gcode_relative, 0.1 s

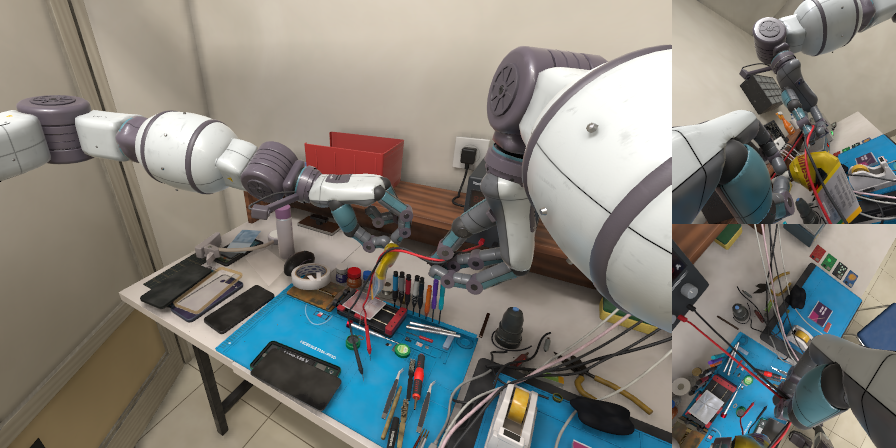R 681 -365 266, -1 72 -70, 0 -70 -72, 0, tips 21 51 154, 30 63 155, 6 60 153. L 727 -270 248, 19 -59 -78, -23 75 -62, 0, tips 24 -45 133, 27 -68 135, 9 -55 79. Camera 241 -473 560, 74 49 -47, 54 -84 -2

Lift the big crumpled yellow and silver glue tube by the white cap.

T1 G91 G1 X0.9 Y0.1 Z0.0
T1 M100 (thumb) 0.1 -9.7 2.6
T1 M100 (index) 0.9 9.2 2.4
T1 M100 (middle) -0.2 8.4 1.4
T2 G91 G1 X0.0 Y0.0 Z0.0 A0.0 B0.0 C0.0 S0.3
